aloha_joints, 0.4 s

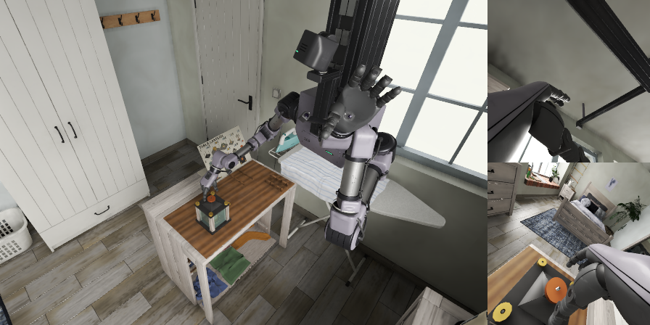R joints -20 38 102 38 -42 -4, 386 -444 243, 1 -1 -100, 98 18 1, 61, tips 15 -6 124, 25 97 126, 5 43 74, -11 40 66, -27 38 59. L joints 65 18 125 150 55 -150, 512 331 1127, 86 44 25, 36 -18 -92, 96, tips 15 12 123, 26 -105 124, 5 -106 125, -16 -106 122, -40 -102 103. Torso joints 760. Base. Camera 897 563 1322, -47 -64 -61, -80 60 0
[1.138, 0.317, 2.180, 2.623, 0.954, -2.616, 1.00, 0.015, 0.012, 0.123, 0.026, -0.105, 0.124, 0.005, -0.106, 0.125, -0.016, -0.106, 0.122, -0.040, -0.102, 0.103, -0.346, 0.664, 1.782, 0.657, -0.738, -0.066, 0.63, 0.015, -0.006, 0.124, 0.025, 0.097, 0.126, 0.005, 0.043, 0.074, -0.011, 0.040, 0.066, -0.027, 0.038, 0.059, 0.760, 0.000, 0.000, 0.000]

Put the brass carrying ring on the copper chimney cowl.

[1.138, 0.317, 2.180, 2.623, 0.954, -2.616, 1.00, 0.015, 0.012, 0.123, 0.026, -0.105, 0.124, 0.005, -0.106, 0.125, -0.016, -0.106, 0.122, -0.040, -0.102, 0.103, -0.365, 0.697, 1.823, 0.654, -0.748, -0.020, 0.44, 0.015, 0.007, 0.124, 0.023, 0.079, 0.126, 0.005, 0.044, 0.073, -0.011, 0.040, 0.065, -0.027, 0.038, 0.059, 0.760, 0.000, 0.000, 0.000]
